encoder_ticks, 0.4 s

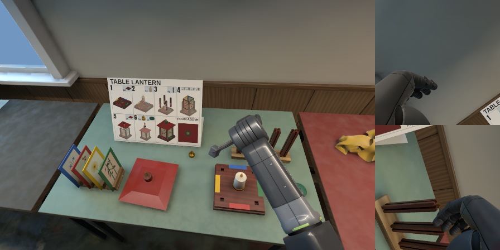R joints 19 67 -14 97 36 -67 4, 474 -567 207, 0 -51 -86, 100 3 -2, 54, tips 15 12 125, 21 81 126, 4 81 125, -12 82 122, -28 84 109. L joints 91 23 -42 98 47 -88 35, 548 62 586, 47 -17 -87, -81 30 -50, 96, tips 15 12 123, 21 -106 124, 4 -106 125, -13 -107 122, -28 -104 102. Torso joints 380. Base. Camera 101 -330 750, 66 -4 -75, -13 -99 -6
2269,2815,1894,3149,2459,1287,2088,54,15,12,125,21,81,126,4,81,125,-12,82,122,-28,84,109,3078,2308,1568,3158,2582,1047,2449,96,15,12,123,21,-106,124,4,-106,125,-13,-107,122,-28,-104,102,380,0,0,2048

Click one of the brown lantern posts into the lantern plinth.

2509,2681,1810,2946,2306,1194,2089,54,15,12,125,21,81,126,4,82,125,-12,82,122,-28,84,109,3079,2308,1568,3159,2583,1046,2450,96,15,12,123,21,-106,124,4,-106,125,-13,-107,122,-28,-104,102,380,0,0,2048
